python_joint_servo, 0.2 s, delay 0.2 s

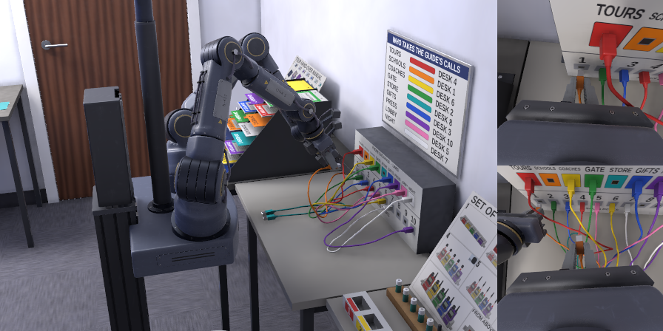R joints -69 58 -46 97 18 24 15, 510 70 174, 48 6 -88, 14 -99 0, 14. L joints 5 49 1 103 -144 20 128, 615 214 78, 68 -1 -74, -1 -100 1, 14. Torso joints 531. Base. Camera -92 -1559 938, 18 90 -40, 98 -21 -3
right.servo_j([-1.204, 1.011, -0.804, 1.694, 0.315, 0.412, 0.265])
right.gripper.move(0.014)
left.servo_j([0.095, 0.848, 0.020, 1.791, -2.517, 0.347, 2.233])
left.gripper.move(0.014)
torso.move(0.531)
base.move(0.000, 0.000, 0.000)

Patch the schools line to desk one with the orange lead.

right.servo_j([-1.215, 1.043, -0.832, 1.666, 0.327, 0.430, 0.313])
right.gripper.move(0.000)
left.servo_j([0.094, 0.850, 0.021, 1.791, -2.516, 0.350, 2.233])
left.gripper.move(0.000)
